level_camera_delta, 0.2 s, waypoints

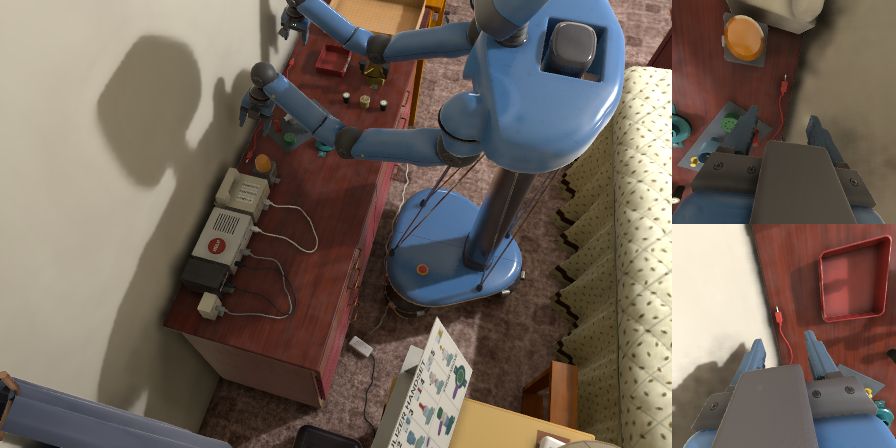R -180 1318 1517, -10 97 22, 95 16 -28, 58. L -300 1320 1112, -27 96 -4, -93 -25 28, 70. Base. Camera 1470, -2 87 49, 100 3 0

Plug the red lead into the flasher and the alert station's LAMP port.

R500518500 L501518500 B500500500
